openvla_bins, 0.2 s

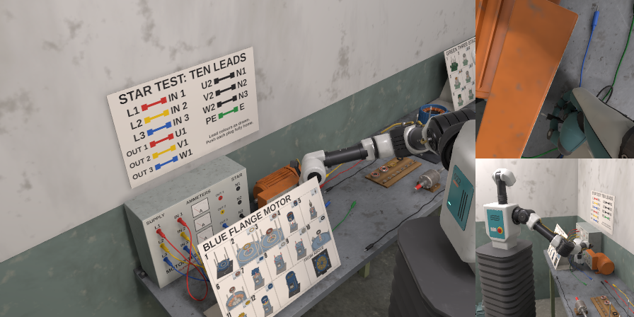R 140 220 1452, -76 65 8, 53 55 65, 0, tips 18 36 106, 20 55 109, 7 46 62, -10 43 55, -22 42 50. Base. Camera 1004, -9 -85 -52

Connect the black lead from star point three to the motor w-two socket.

126 127 130 128 128 128 1 128 128 128 128 128 128 128 128 128 128 128 128 128 128 128 128 128 128
